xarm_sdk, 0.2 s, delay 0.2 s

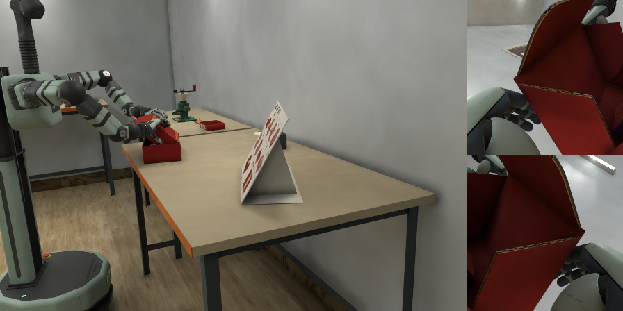R 587 -125 128, 58 49 -65, 27 64 72, 70, tips 13 -2 104, 18 81 105, 3 81 105, -10 81 102. L 579 127 130, 57 -50 -65, -25 65 -72, 70, tips 13 2 105, 17 -80 106, 3 -81 105, -11 -80 102. Base. Camera 619 -1952 470, 14 96 -25, 99 -16 -5
right.set_servo_cartesian([587.0, -124.7, 128.1, 132.2, 14.0, 142.2])
right.set_gripper_position(737)
right.move_thumb(12.7, -1.7, 104.4)
right.move_index(17.5, 80.7, 105.3)
right.move_middle(3.3, 80.9, 105.2)
right.move_ring(-10.3, 80.7, 102.2)
left.set_servo_cartesian([579.0, 126.8, 129.8, -132.1, 14.6, -143.7])
left.set_gripper_position(738)
left.move_thumb(12.8, 2.4, 104.8)
left.move_index(17.1, -79.7, 105.5)
left.move_middle(3.3, -80.5, 105.4)
left.move_ring(-10.9, -80.4, 101.8)
base.move(0.0, 0.0, 0.0)

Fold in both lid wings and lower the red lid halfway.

right.set_servo_cartesian([588.9, -132.0, 172.7, 143.9, 5.4, 138.6])
right.set_gripper_position(735)
right.move_thumb(12.5, -1.7, 104.4)
right.move_index(17.9, 80.8, 105.2)
right.move_middle(3.3, 81.1, 105.2)
right.move_ring(-10.4, 81.1, 102.3)
left.set_servo_cartesian([578.8, 127.3, 131.7, -135.6, 14.4, -145.6])
left.set_gripper_position(740)
left.move_thumb(13.0, 2.4, 104.9)
left.move_index(17.3, -79.3, 105.6)
left.move_middle(3.3, -81.1, 105.4)
left.move_ring(-10.8, -80.6, 101.8)
